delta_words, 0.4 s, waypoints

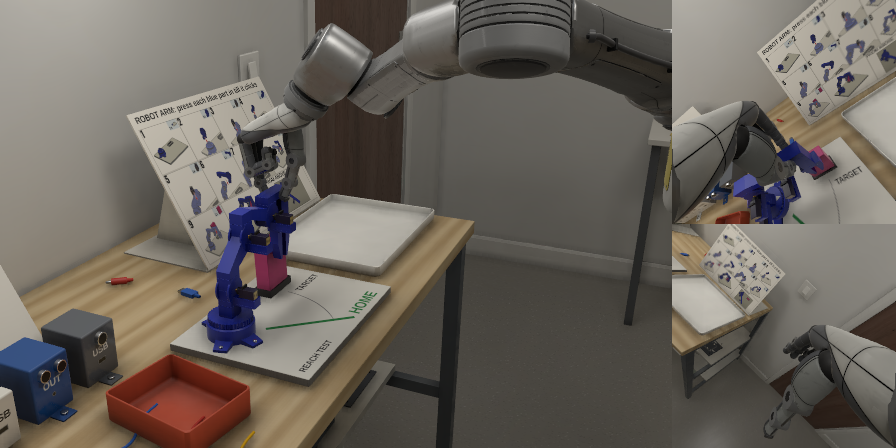R 398 243 1641, 0 100 0, -98 0 21, 104, tips 9 -10 133, 25 112 135, 6 113 135, -11 113 131. L -96 356 1055, -1 100 0, 91 0 -41, 8, tips 16 -33 134, 17 -66 135, 7 -49 68, -11 -46 60. Camera 545, 0 36 93, 100 0 0

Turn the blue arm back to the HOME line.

R right 0 tipaway 0i500500500m500500500 L right 5 up 1 near 2 cw 2 close 8t501489497i502511497m500500500r500501501
